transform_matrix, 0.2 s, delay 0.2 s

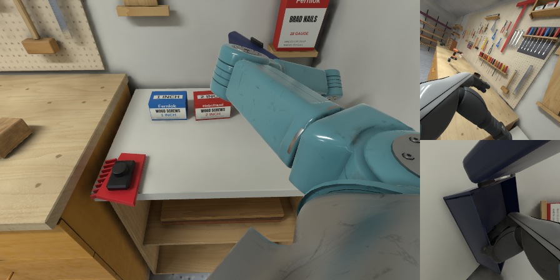R 232 -732 1071, -36 -45 -82, 91 -38 -19, 0, tips 15 35 123, 21 50 125, 2 49 123. L 454 -9 1434, 51 -79 -33, -85 -52 -8, 96, tips 15 12 123, 21 -106 124, 4 -106 125. Camera 81 -60 1536, 50 -53 -69, -73 -69 0
right matrix: 0.229 0.906 -0.356 0.232 0.810 -0.380 -0.446 -0.732 -0.540 -0.186 -0.821 1.071; gripper: 0.000; thumb: 0.015 0.035 0.123; index: 0.021 0.050 0.125; middle: 0.002 0.049 0.123
left matrix: 0.103 -0.853 0.512 0.454 -0.323 -0.515 -0.794 -0.009 0.941 -0.084 -0.329 1.434; gripper: 0.096; thumb: 0.015 0.012 0.123; index: 0.021 -0.106 0.124; middle: 0.004 -0.106 0.125

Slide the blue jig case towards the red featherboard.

right matrix: 0.247 0.895 -0.371 0.222 0.807 -0.402 -0.432 -0.725 -0.536 -0.193 -0.822 1.071; thumb: 0.020 0.073 0.103; index: 0.018 0.023 0.109; middle: 0.005 0.039 0.118
left matrix: 0.103 -0.853 0.512 0.454 -0.323 -0.515 -0.794 -0.010 0.941 -0.084 -0.329 1.435
